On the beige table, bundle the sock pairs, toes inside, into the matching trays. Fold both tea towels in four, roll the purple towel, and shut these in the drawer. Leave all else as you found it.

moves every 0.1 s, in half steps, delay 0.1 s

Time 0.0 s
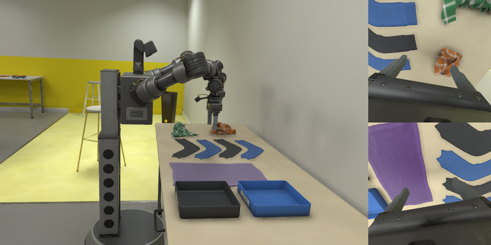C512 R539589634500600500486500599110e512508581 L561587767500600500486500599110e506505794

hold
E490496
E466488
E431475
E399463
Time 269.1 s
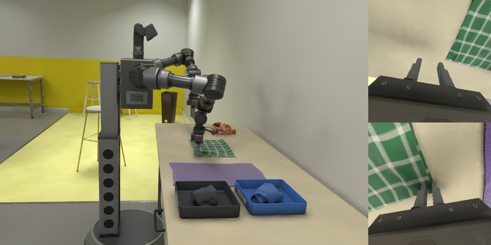C512 R524637659501600501493501400014e537534610 L519604764500600500514500401040e504501813

R473500490
R479500492e502494500
R482494495e502490506
R486484501e501488508
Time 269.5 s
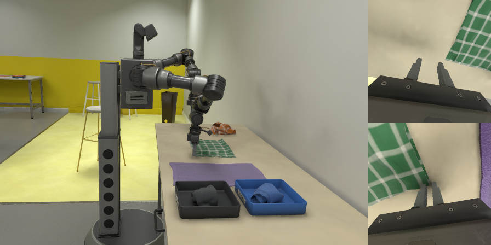C512 R519637657501600501493501400014e536534609 L519604764500600500514500401040e504501813

R488470505
R489460509
R491454511
R493454515498500502509
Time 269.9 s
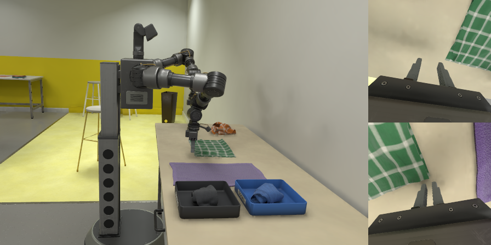C512 R517632658501600501493501400014e537530610 L519604764500600500514500401040e504501813

R496454524498494502500
R497456532500490500518
R500454546500486500500
R501454558500486500512
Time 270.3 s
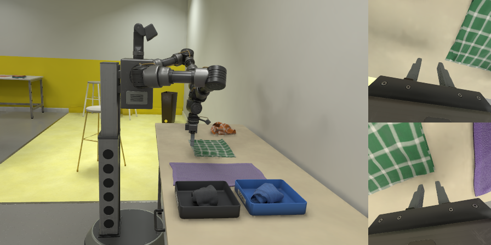C512 R516623663500600500497500400032e538523615 L519604764500600500514500401040e504501813

R504452571500486500500e506448571
R504454575500488500500e502452572
R504468552500492500500
L498500500
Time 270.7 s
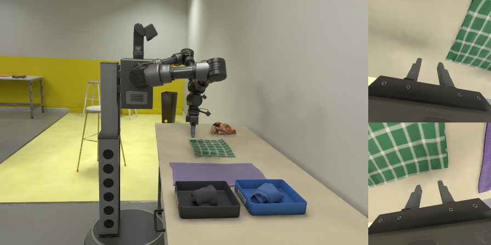C512 R516614677500600500506500400041e539514628 L519604764500600500514500401040e504501813

hold
R500500496
hold
R500500520 L516504497
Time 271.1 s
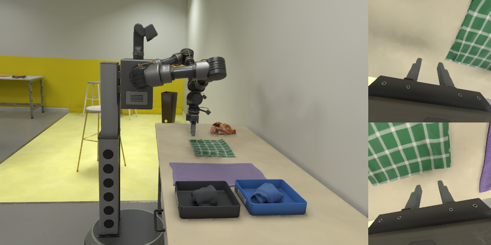C512 R517613677500600500507500400041e539513630 L518604764500600500514500401040e504501813

R500502554500498500500 L547510494
R497504582 L571516488
R499506592500496500500 L581520486
R499508588 L578520484e527516460
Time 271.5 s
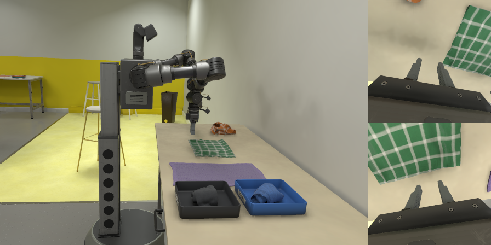C512 R516613688500600500508500400041e539513639 L528606762500600500514500401040e506503810

R497510582500496500500 L574520482e528518456
R498512578 L568522479e525520458
R498516574 L564526477e526526454
R498516570502498500500 L562526479
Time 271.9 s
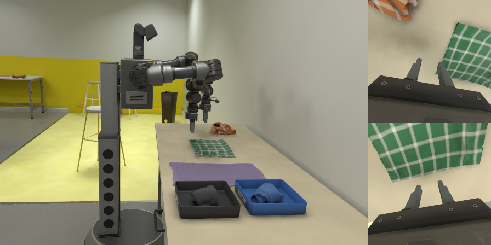C512 R516615704500600500510500400041e538516655 L542610759500600500514500401040e512507802

R501518566502496500500 L560528477
R499518560500496500500 L554530476
R499520556500496500500 L550528474
R500520550 L544530473
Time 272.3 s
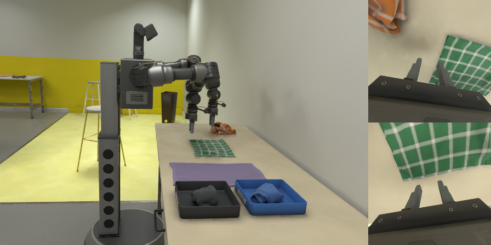C512 R516619717500600500512500401041e535520666 L553616754500600500514500401040e517512793

R500522548 L542530471
R501522542500498498500 L538532471
R501526538e481516541 L535534469498500500500e513544463
R501530534498498500500 L531538466496500500500e511550463
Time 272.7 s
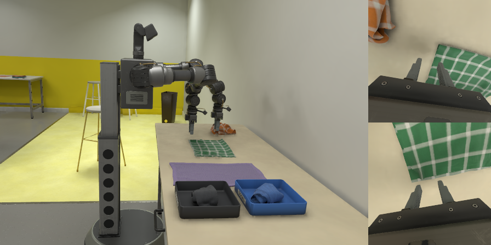C512 R516623726500600500513500401041e532524675 L561622749500600500514500401040e520519783

R499534532496500500500 L529540466e509550459
R500538530 L527542464496500498500e508542454
R502542524498500500500 L523544464e504546454
R503538516498500500500e486538521 L519540469498500498500e499538460
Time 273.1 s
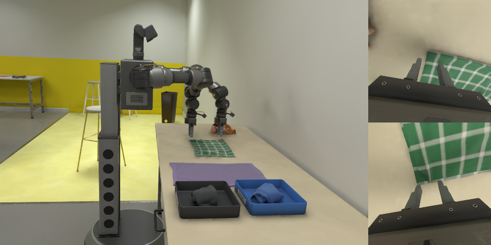C512 R516630732500600498514498401041e528529682 L567630742500600497514498401040e522528775

R499536508e493548509 L507538483
R500528502e498542498 L504528494
R500526500500500498500e498534496 L500526500502500500500
R500520498500500498495e498524498 L500522500502500500495
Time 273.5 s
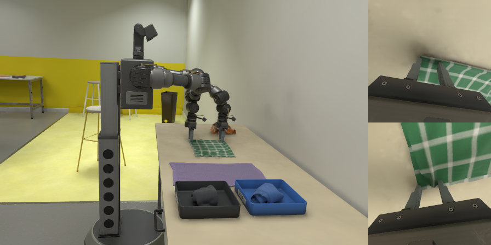C512 R516637734500600497514497401041e526536685 L569637739501600497514497401040e522535769

R500512496 L498512496
R501504492500500500490 L500504494502500500490
R501504492 L501504492
R503504490500500500491 L501504492500500500493
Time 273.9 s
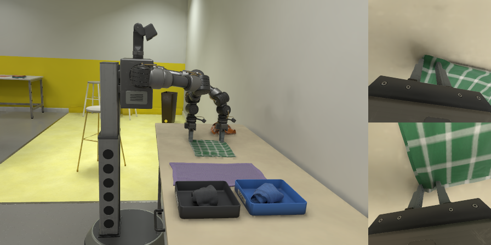C512 R516639733501600497514497401031e526539684 L569638739500600499514499401030e522537766

R503504490 L501504492
R503504490498500500496 L501504492498500500495
R501504492 L501504492
R501504492500500500494 L501504492500500500493
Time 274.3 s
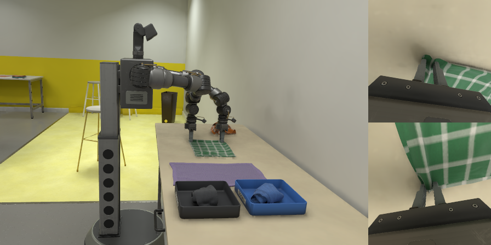C512 R516639732501600497514497401019e527539683 L569638737501600498514498401019e522537765

R503504490500500500500 L501504492
R503504490500500502493 L501504490500500500494
R503504488498500502493 L501504490500500502494
R501504490500500500495 L501504492
